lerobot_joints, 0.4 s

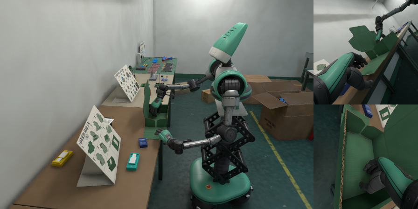R joints 49 24 -50 88 49 -73 -17, 531 -46 23, 1 -19 -98, 51 84 -16, 36, tips 15 22 124, 21 74 126, 4 72 125, -12 73 122, -28 75 109. L joints 2 19 26 87 102 -79 -88, 452 306 20, 44 -56 -70, -42 56 -71, 54, tips 15 -12 124, 21 -81 126, 4 -81 125, -12 -82 122, -28 -84 110. Torso joints 259. Base. Camera 319 1517 824, 13 -90 -41, -99 -14 0
{"right_j1.pos": 49.3, "right_j2.pos": 24.1, "right_j3.pos": -50.2, "right_j4.pos": 88.5, "right_j5.pos": 49.0, "right_j6.pos": -72.6, "right_j7.pos": -16.6, "right_grip.pos": 38, "right_thumb_x.pos": 14.7, "right_thumb_y.pos": 21.6, "right_thumb_z.pos": 124.1, "right_index_x.pos": 21.0, "right_index_y.pos": 73.7, "right_index_z.pos": 125.7, "right_middle_x.pos": 4.0, "right_middle_y.pos": 72.3, "right_middle_z.pos": 125.2, "right_ring_x.pos": -12.1, "right_ring_y.pos": 72.9, "right_ring_z.pos": 121.8, "right_little_x.pos": -27.6, "right_little_y.pos": 74.8, "right_little_z.pos": 108.9, "left_j1.pos": 1.5, "left_j2.pos": 19.3, "left_j3.pos": 26.3, "left_j4.pos": 86.5, "left_j5.pos": 101.5, "left_j6.pos": -78.7, "left_j7.pos": -88.1, "left_grip.pos": 56, "left_thumb_x.pos": 15.0, "left_thumb_y.pos": -12.5, "left_thumb_z.pos": 124.3, "left_index_x.pos": 21.1, "left_index_y.pos": -81.4, "left_index_z.pos": 125.8, "left_middle_x.pos": 3.8, "left_middle_y.pos": -81.0, "left_middle_z.pos": 125.5, "left_ring_x.pos": -12.4, "left_ring_y.pos": -81.8, "left_ring_z.pos": 121.6, "left_little_x.pos": -27.9, "left_little_y.pos": -83.9, "left_little_z.pos": 109.7, "t1.pos": 258.5, "forward.pos": 0.0, "left.pos": 0.0, "turn_left.pos": 0.0}

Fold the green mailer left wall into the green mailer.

{"right_j1.pos": 49.3, "right_j2.pos": 24.0, "right_j3.pos": -50.9, "right_j4.pos": 87.3, "right_j5.pos": 48.4, "right_j6.pos": -73.1, "right_j7.pos": -16.8, "right_grip.pos": 36, "right_thumb_x.pos": 15.0, "right_thumb_y.pos": 21.2, "right_thumb_z.pos": 123.8, "right_index_x.pos": 20.9, "right_index_y.pos": 71.2, "right_index_z.pos": 125.8, "right_middle_x.pos": 4.1, "right_middle_y.pos": 73.0, "right_middle_z.pos": 125.4, "right_ring_x.pos": -12.0, "right_ring_y.pos": 72.9, "right_ring_z.pos": 121.8, "right_little_x.pos": -27.9, "right_little_y.pos": 74.3, "right_little_z.pos": 109.2, "left_j1.pos": 2.0, "left_j2.pos": 16.2, "left_j3.pos": 23.4, "left_j4.pos": 88.7, "left_j5.pos": 99.8, "left_j6.pos": -76.0, "left_j7.pos": -86.7, "left_grip.pos": 56, "left_thumb_x.pos": 15.0, "left_thumb_y.pos": -12.3, "left_thumb_z.pos": 124.3, "left_index_x.pos": 21.0, "left_index_y.pos": -80.8, "left_index_z.pos": 125.9, "left_middle_x.pos": 3.8, "left_middle_y.pos": -81.1, "left_middle_z.pos": 125.5, "left_ring_x.pos": -12.4, "left_ring_y.pos": -82.0, "left_ring_z.pos": 121.6, "left_little_x.pos": -27.8, "left_little_y.pos": -83.9, "left_little_z.pos": 109.7, "t1.pos": 258.1, "forward.pos": 0.0, "left.pos": 0.0, "turn_left.pos": 0.0}
